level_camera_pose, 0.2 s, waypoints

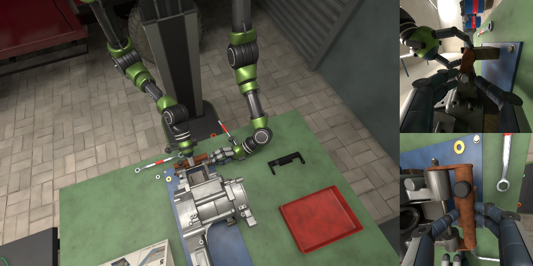R -81 822 265, 8 97 -24, -32 26 91, 22, tips 0 -19 144, 12 20 146, -12 20 146. L 22 819 264, -94 0 -33, 5 99 -14, 28, tips 0 23 145, 12 -22 147, -12 -22 147. Base. Camera 1682, -4 90 44, 100 5 0
R480705316508597476468526591022t500500500i500500500m500500500 L505705316406500467505599486028t500500500i500500500m500500500 B500500500

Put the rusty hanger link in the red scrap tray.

R480706316508597477468525591007t500525488i500481493m500480492 L505705316406500467505599487028
